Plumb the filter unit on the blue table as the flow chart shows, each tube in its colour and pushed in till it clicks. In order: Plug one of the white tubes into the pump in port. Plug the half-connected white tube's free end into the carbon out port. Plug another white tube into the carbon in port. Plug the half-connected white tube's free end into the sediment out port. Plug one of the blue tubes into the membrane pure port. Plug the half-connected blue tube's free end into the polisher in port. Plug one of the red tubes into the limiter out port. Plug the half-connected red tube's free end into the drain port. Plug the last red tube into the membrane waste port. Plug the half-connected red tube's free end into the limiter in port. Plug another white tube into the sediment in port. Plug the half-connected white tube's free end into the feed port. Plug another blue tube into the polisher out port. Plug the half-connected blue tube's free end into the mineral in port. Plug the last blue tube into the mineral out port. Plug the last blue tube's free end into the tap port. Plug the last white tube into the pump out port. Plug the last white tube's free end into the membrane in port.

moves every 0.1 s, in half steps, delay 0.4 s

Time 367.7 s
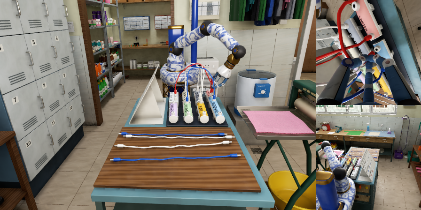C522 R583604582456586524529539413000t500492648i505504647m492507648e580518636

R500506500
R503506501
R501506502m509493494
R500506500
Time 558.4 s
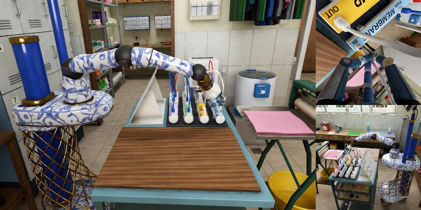C522 R574606514553576538571435529000t500494644i510501648m494502648e461538495

R497510502
hold
hold
hold
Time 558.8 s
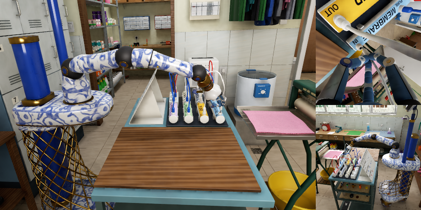C522 R574607513554575538570435529000t500494645i510503648m494504648e462540495

R500508500
R500502500
R502496499
R501488490
R499480482498496501500
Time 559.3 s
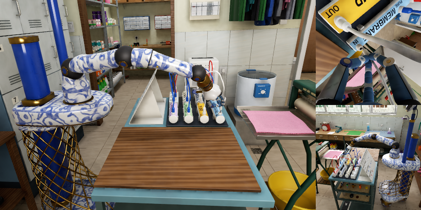C522 R574607514554575538570435529000t500494645i510503648m494504648e461539495

R498482476t500503499i487496494m513493493
R500490479t500504498i486495493m514493492
R500498488501498502500t500505498i485495492m515492491
Rt500506497i484495491m516492490
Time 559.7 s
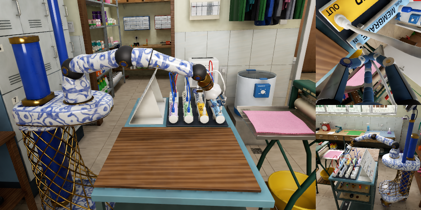C522 R574605512553576538570435529000t500493645i510502648m494503648e461539495

Rt500507496i483494490m517491489
Rt500508496i482493489m518491488
R498498501497500499500t500505497i485495491m516492490
R497500511486500496500t500502499i489497494m512495493
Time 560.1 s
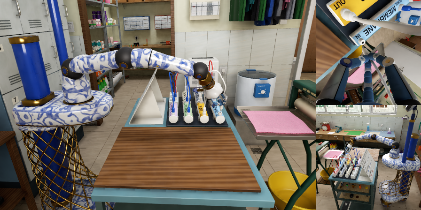C522 R574604509552576539570436531000t500493645i510502648m494502648e462540495

R494502525475500496500
R491502533470500497500i488497494e494444525
R492502530470502497500t500504498i487496493m513494492
R498504517480502498500i486496493m514493492
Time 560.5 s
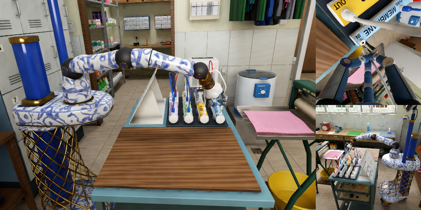C522 R574604509552576538570436532000t500494645i510502648m494502648e462540495

R507506508492500498500t500505498i485495492m515492491
R512510500t500503499i488497494m512495494
R511512498
R504508500
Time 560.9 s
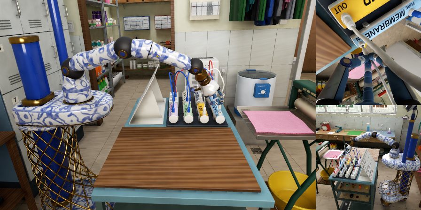C522 R572604515555581522568442544000t500493645i510502648m494502648e460530499

R500504500
R496504500i487496493m513494492
R495506499t500504498i486496493m514493492
Ri487496493m513493492
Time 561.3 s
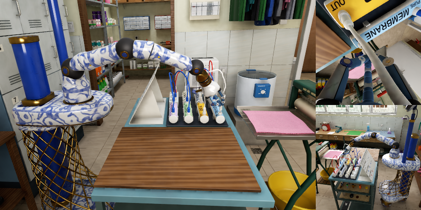C522 R574607515555581521568442545000t500493645i510502648m493503649e462531502

Rt500503499i488497494m512494493
hold
hold
R498506501
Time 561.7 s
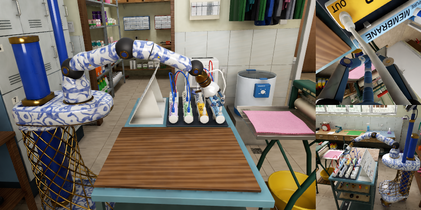C522 R574607514555581520568442545000t500493645i510502648m494503648e462531501

R498510501
R497514499
R497516499
R498516501
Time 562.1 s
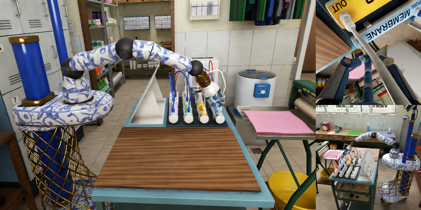C522 R573607514555581521568442545000t500493645i510502648m493503648e462531501

R498518501
R498520501
R498524501
R498526501
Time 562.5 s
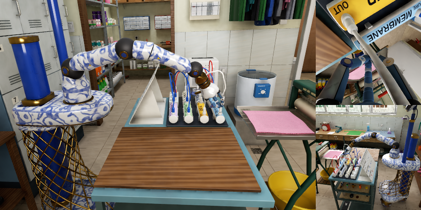C522 R573609514556581521568442545000t500494645i510503648m493504649e462531501

R498528501
R501524502
hold
R503502501500500500500
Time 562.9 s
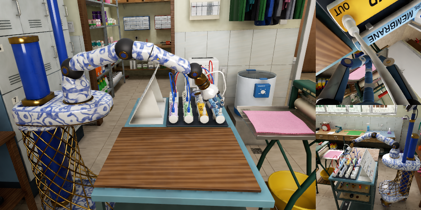C522 R573610514556580520567441545000t500495645i509504648m493505649e462532501

R501502502499500503500
hold
hold
R500506500
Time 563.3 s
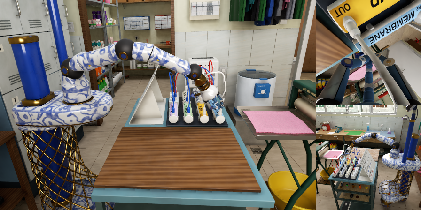C522 R573611514556580521567441545000t500495645i510505648m493506648e462532500

hold
R498506501t500501499
R498508501499500503500t500497500i493498496m506496496
Rt500490501i502503498m496502498
Rt500486502i508506498m489505498
Rt500488502i509506499m489506499
Rm490505500
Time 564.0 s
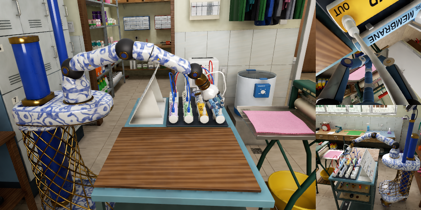C522 R573610514556580520568442545000t500494645i510504648m493504648e462532501

Ri503502500m496502500
hold
R497498499
R495494496
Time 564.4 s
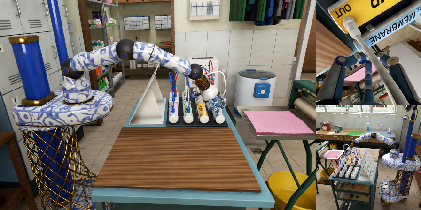C522 R573612514555581520568443545019t500481647i515509646m486508646e462532501

R489488485
R482484473
R477484453
R473486437t500497499i502501500m498501500
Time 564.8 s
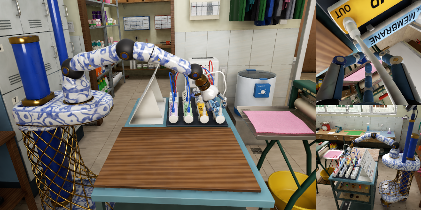C522 R573611514555581520568443545026t500479647i518510646m481511647e462532501

R465484428501502502500t500493499i506504500m494503500
R452476426501504502500
R429464430500508500500t500496500
R409452440500512500500
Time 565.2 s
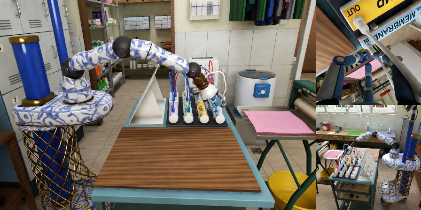C522 R569609509555581520568442545026t500479647i518510646m481511646e459528497

R396446445500516500500
R393444447501516502500
R393444447501516502500
R389440449501516502500
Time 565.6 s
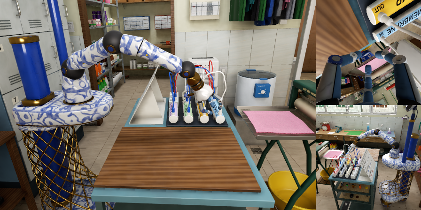C522 R559604494556581518570442543039t500472646i523514646m476513647e450520487

R388440454501516502500
R387438457501516502500
R385438465501514502500
R388436475501512502500
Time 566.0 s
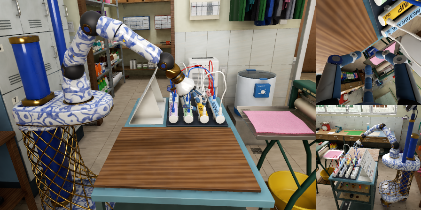C522 R540594484558581512573442535040t500472646i524514646m476514647e430501484

R388434482501510502500
R393438488501508502500
R416452491501506502500
R444468496
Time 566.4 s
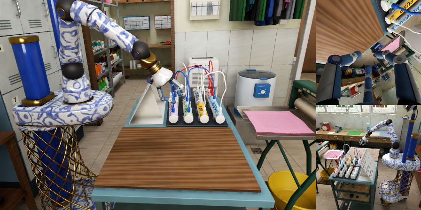C522 R513579474559581504577442525040t500472646i524514646m476514647e408487487

R473484497
R492492498503500501500
hold
hold
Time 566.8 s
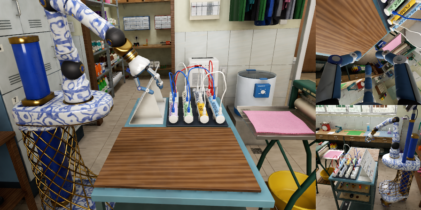C522 R492567471559581500579442520040t500472646i524514646m476514647e390478500

R500500500
hold
hold
hold
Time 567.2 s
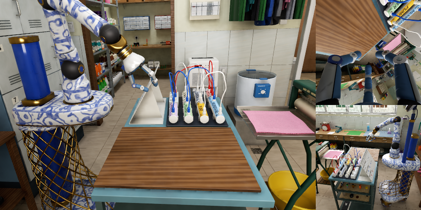C522 R488565470559581501580442519040t500472646i524514646m476514647e387477503

hold
hold
hold
hold
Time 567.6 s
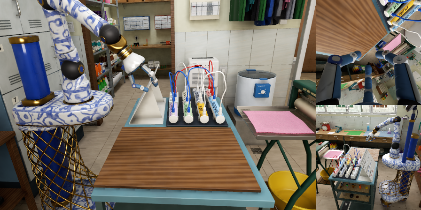C522 R488565470559581501580442519040t500472646i524514646m476514647e387477503

hold
hold
hold
hold
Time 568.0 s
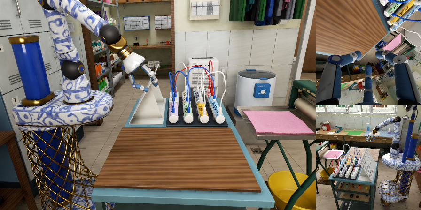C522 R488565470559581501580442519040t500472646i524514646m476514647e387477503

done
